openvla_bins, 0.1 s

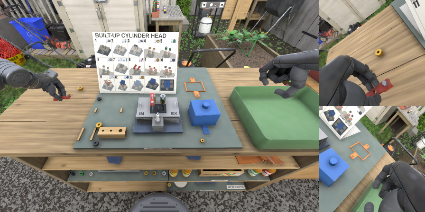R 327 -48 386, 1 68 73, -26 -71 66, 16, tips 18 25 106, 17 68 108, 6 43 74, -10 40 66, -22 39 59. L -467 -45 618, 0 68 73, 18 72 -67, 11, tips 15 -34 124, 24 -60 125, 7 -59 126, -10 -42 56, -22 -42 51. Base. Head 0 45. Camera 495, 0 -68 -73

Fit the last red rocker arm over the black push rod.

128 128 128 128 128 128 41 128 128 128 128 128 128 128 128 128 128 128 128 128 128 128 148 127 122 128 139 142 0 128 128 128 128 128 128 128 128 128 128 128 128 128 128 128 128 128 128 128 128
